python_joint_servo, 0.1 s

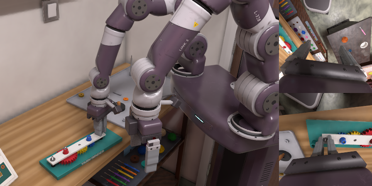R joints 1 21 56 84 0 19 50, 400 -194 57, 0 0 -100, 77 64 0, 17. L joints -4 14 10 121 0 34 4, 378 169 233, 0 0 -100, 0 100 0, 94. Torso joints 734. Base. Camera 623 717 743, -33 -81 -48, -93 36 5
right.servo_j([0.013, 0.368, 0.978, 1.472, -0.003, 0.324, 0.870])
right.gripper.move(0.017)
left.servo_j([-0.063, 0.248, 0.180, 2.115, -0.001, 0.599, 0.064])
left.gripper.move(0.094)
torso.move(0.734)
base.move(0.000, 0.000, 0.000)

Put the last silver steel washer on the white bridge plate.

right.servo_j([0.013, 0.380, 0.981, 1.464, -0.003, 0.316, 0.870])
right.gripper.move(0.000)
left.servo_j([-0.064, 0.250, 0.180, 2.113, -0.001, 0.600, 0.065])
